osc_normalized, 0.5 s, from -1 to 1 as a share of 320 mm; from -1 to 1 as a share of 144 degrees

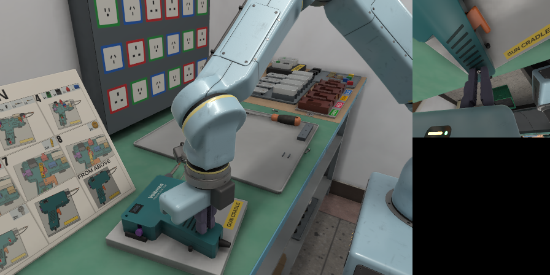R 396 361 65, 0 0 -100, -24 -97 0, 7. Base. Camera 200 674 414, 48 -75 -46, -84 -55 1

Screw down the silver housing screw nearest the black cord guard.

[-0.008, 0.010, 0.000, 0.000, -0.002, -0.409, 0.99, 0.000, 0.000, 0.000]
